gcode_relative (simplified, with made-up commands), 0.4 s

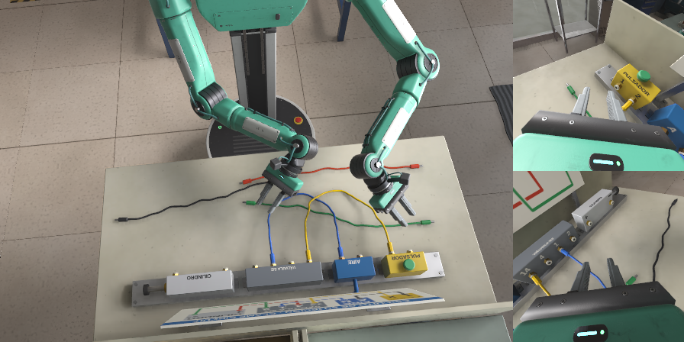R 647 -9 126, 59 -58 -57, -71 -71 -1, 33. L 721 400 120, 59 57 -57, 70 -71 1, 33. Base. Camera 1094 -21 1326, -42 -1 -91, 8 100 -4

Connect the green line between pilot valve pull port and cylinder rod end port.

T1 G91 G1 X-22.8 Y-23.3 Z-5.0 A0.0 B0.0 C-10.7 S33.2
T2 G91 G1 X-7.8 Y13.8 Z-5.8 A-0.2 B0.1 C15.5 S33.2
